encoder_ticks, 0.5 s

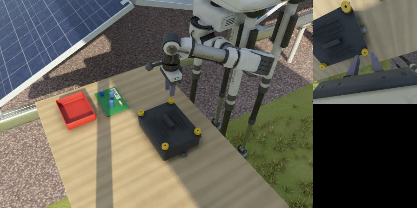R joints -95 102 65 123 66 104 156, 549 189 142, 0 0 -100, -15 -99 0, 32. Torso joints 557. Base. Camera 1036 902 914, -36 -61 -70, -86 51 0
967,3207,2789,3442,2798,3229,3821,32,557,0,0,2048

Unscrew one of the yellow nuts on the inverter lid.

945,3153,2834,3496,2861,3207,3866,32,557,0,0,2048
